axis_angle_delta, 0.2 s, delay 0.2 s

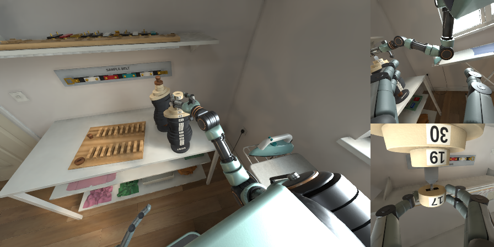R 662 -259 439, 99 13 0, -13 99 -2, 49, tips 0 -33 145, 12 33 146, -12 33 147. L 196 18 309, 15 -99 5, -90 -16 -40, 126, tips 0 75 145, 12 -74 147, -12 -74 147. Base. Head -26 43. Camera 126 -36 784, 66 -32 -68, -44 -90 0

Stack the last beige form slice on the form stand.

right position: -0.1 0.0 -1.9; gripper: 3.4; thumb: 0.0 2.2 -0.7; index: 0.0 -1.9 -0.5; middle: 0.0 -1.9 -0.4
left position: 0.0 0.0 0.0; rotation: -0.21 0.98 -0.04 0.1
base: 0.0 0.0 0.0
